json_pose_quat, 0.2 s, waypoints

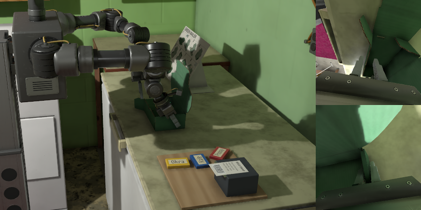R 605 -100 28, 51 -2 -86, -3 -100 0, 13. L 511 80 96, 1 -43 -90, 100 -4 3, 29. Base. Camera 43 -1754 870, 25 88 -40, 96 -27 1
{"right": {"position": [0.605, -0.100, 0.028], "rotation": [0.006, 0.964, -0.015, 0.265], "gripper": 0.013}, "left": {"position": [0.511, 0.080, 0.096], "rotation": [0.163, 0.707, 0.673, -0.147], "gripper": 0.029}, "base": [0.000, 0.000, 0.000]}

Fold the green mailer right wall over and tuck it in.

{"right": {"position": [0.604, -0.100, 0.026], "rotation": [0.007, 0.963, -0.015, 0.268]}, "left": {"position": [0.509, 0.078, 0.096]}}
